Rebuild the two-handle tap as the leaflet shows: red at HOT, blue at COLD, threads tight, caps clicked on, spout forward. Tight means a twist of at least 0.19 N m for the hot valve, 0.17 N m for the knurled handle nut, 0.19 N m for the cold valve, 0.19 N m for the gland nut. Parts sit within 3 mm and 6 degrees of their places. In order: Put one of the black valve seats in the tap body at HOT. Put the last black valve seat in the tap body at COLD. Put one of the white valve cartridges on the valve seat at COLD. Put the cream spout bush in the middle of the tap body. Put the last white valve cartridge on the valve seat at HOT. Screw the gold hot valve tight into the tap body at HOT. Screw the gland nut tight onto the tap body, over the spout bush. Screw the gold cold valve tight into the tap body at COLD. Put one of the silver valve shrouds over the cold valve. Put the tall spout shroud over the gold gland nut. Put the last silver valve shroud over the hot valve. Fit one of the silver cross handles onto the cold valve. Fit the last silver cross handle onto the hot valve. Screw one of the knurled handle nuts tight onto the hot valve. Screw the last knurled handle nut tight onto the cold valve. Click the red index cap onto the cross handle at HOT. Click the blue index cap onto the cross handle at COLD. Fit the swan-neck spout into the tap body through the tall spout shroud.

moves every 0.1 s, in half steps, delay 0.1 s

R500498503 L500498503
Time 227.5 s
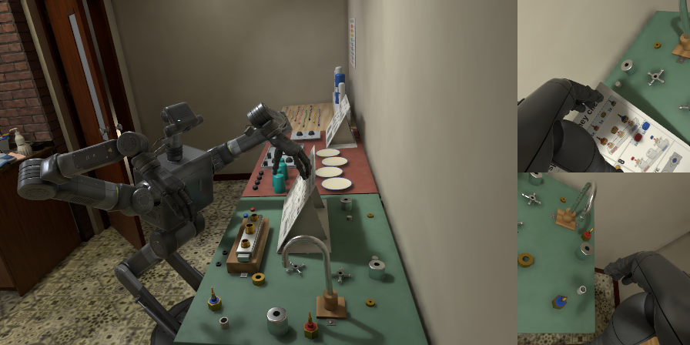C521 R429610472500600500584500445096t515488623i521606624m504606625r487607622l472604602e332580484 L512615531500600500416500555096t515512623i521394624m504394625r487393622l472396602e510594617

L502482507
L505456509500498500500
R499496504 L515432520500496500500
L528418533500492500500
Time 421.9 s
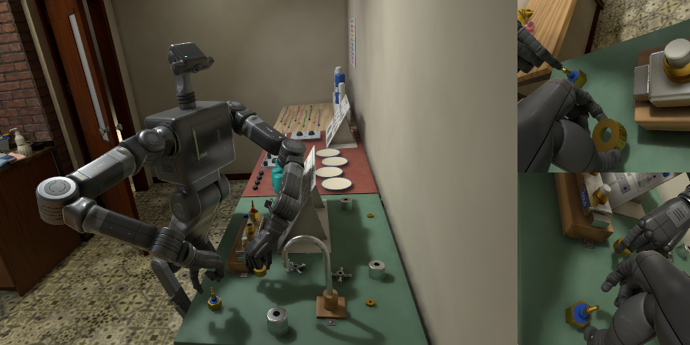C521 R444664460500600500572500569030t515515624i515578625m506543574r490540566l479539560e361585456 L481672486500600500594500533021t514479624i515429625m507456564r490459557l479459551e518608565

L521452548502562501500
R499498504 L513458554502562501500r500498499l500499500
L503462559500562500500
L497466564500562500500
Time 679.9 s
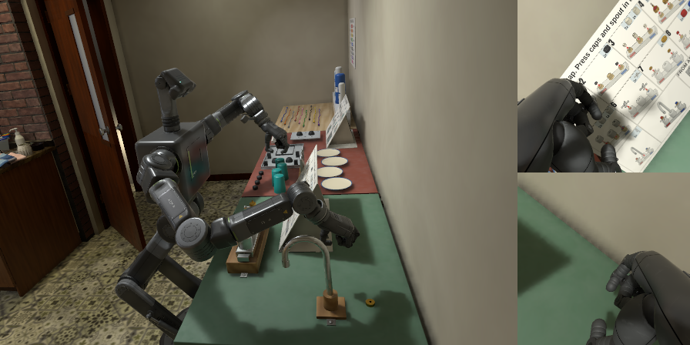C521 R544654473502599517599501487023t516521607i516573608m506544574r490540566l479539560e444626459 L507619611500600500414500551019t517477607i517429608m507457574r490460566l479461560e464583702

R538518446505576497500 L504472609
R534522445507578495500e525504520 L497474611
R530528447505578494500 L491478606
R524536448503578493500 L489488589
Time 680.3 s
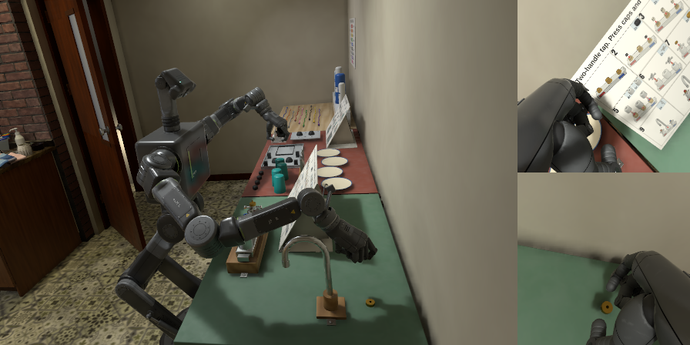C521 R552657463512598518582501442023t516521607i516573608m506544574r490540566l479539560e448626462 L508614631500600500414501551019t517477607i517429608m507457574r490460566l479461560e450590709

R519546451503578493500 L489496568
R514562454503572493500 L492500535
R510572462502562494500 L497498510
R506576474500542497500
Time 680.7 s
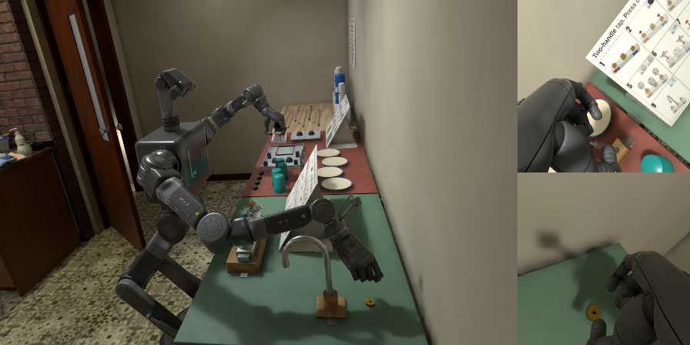C521 R557669451526596511535501406023t516521607i516573608m506544574r490540566l479539560e457630472 L506613646500600500414500551019t517477607i517429608m507457574r490460566l479461560e439597713

R503566487498522499500 L500498497500500500500
R498540496
hold
hold
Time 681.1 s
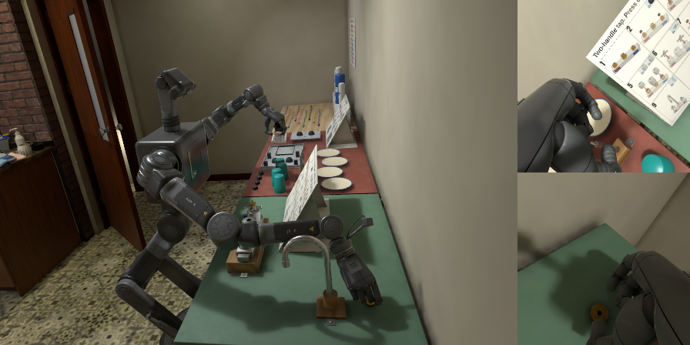C521 R558680449529596507521500402023t516521607i516573608m506544574r490540566l479539560e459632476 L507613646500600500414500551019t517477607i517429608m507457574r490460566l479461560e439597713

hold
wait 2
L497498497
L497498495
hold
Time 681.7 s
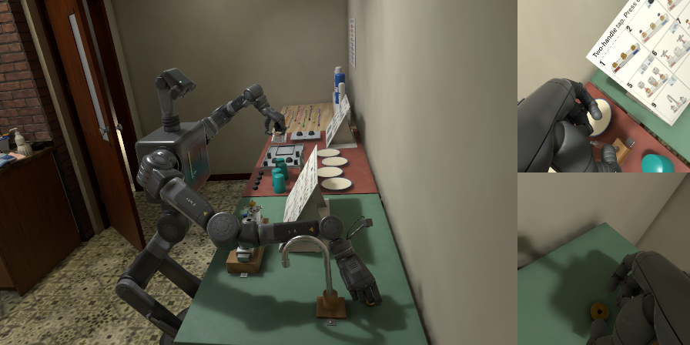C521 R558680449529596506521500402023t516521607i516573608m506544574r490540566l479539560e459633476 L506613646500600500414500551019t517477607i517429608m507457574r490460566l479461560e439597713

hold
hold
R497514500
R494528501
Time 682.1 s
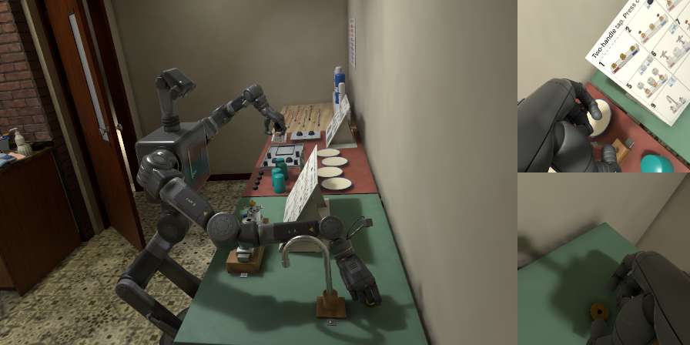C521 R558680449529596506521500402023t516521607i516573608m506544574r490540566l479539560e459633476 L506613645500600500414500551019t517477607i517429608m507457574r490460566l479461560e439597713

R496534502
R498526499
R500514500
R498504499
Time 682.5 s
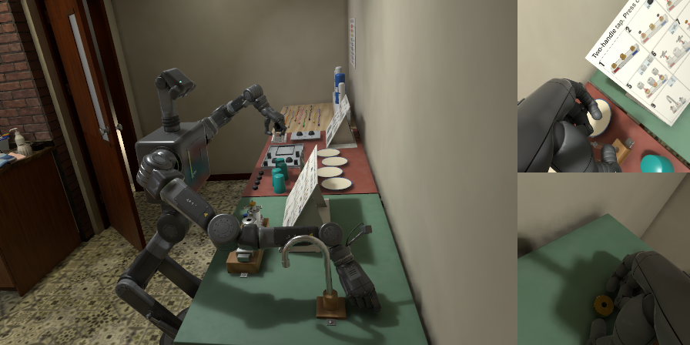C521 R557686449529596506521500402023t516521607i516573608m506544574r490540566l479539560e459635478 L506613645500600500414500551019t517477607i517429608m507457574r490460566l479461560e439597713

hold
Rt500503500i500497500
Rt501505500i501495500
Rt501505500i501495500
Ri501495500
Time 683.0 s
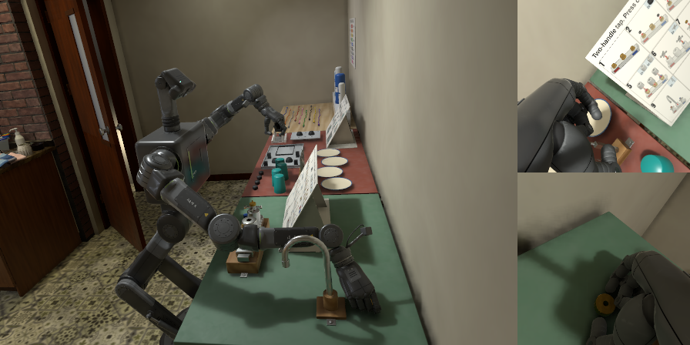C521 R557687449529596506521500402017t517524607i517569608m506544574r490540566l479539560e459635478 L506613645500600500414500551019t517477607i517429608m507457574r490460566l479461560e439597713

Rt500502500i500495500
Ri500495500
Rt500502500i500495500
Rt501503500i501495500
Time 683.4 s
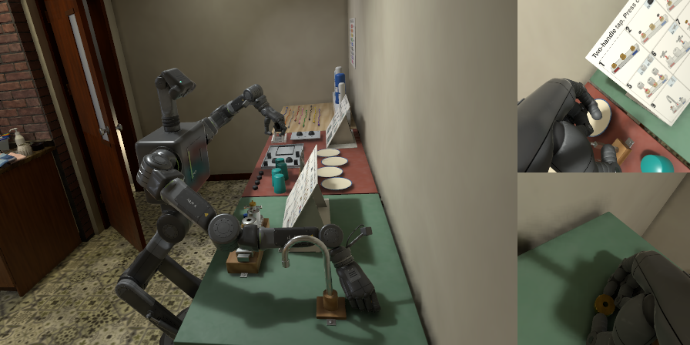C521 R557687449529596506521500402012t517527607i518564608m506544574r490540566l479539560e459635478 L506613645500600500414500551019t517477607i517429608m507457574r490460566l479461560e439597713

Rt500500499i500499499
Rt500503498i501496497m500500498r500500498l500500499
Rt500507497i501494496m500500497r500500497l501500497
Ri501493496m500500497r500500497
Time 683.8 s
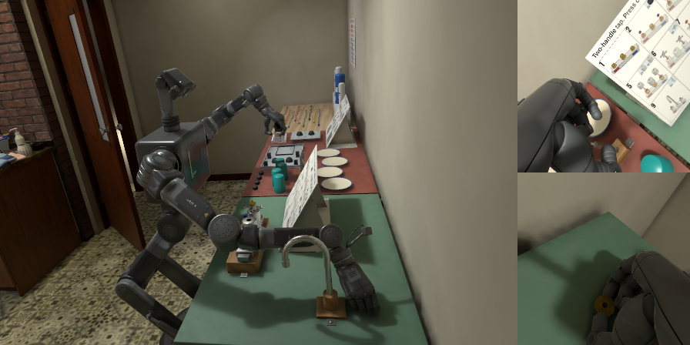C521 R557687449529596506521500402010t517528606i518562608m506544573r490540565l479539559e459635478 L506613645500600500414500551019t517477607i517429608m507457574r490460566l479461560e439597713

Rt500507497i501491496m500500497r500500497l501501497
Rm500500497r500500497l501500497
Rm500500497r500500497
Rm500500497r500500497l500500498
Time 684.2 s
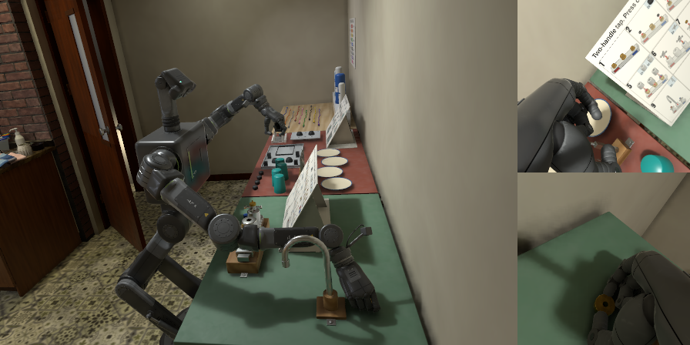C521 R557687449529596506521500402009t517529607i518563608m506544569r490540561l479539555e459635478 L506613645500600500414500551019t517477607i517429608m507457574r490460566l479461560e439597713

hold
R497492500m500500497r500501497l500500498
R496462502e495486483
R496428505m500500497l500501498
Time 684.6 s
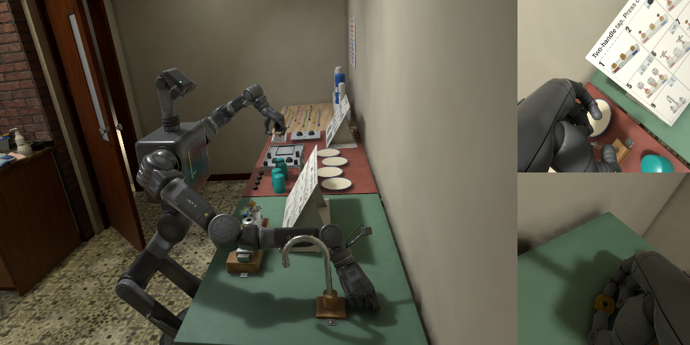C521 R557686449528596506521500402009t517529607i518563608m506544566r491540558l479539553e458634477 L506613645500600500414500551019t517477607i517429608m507457574r490460566l479461560e439597713

R493400512501498498500m500501498r499501498
R487392523500494500500 L497498500
R481394536500490500500
R478398546500488500500m500500499r500502499l500501499
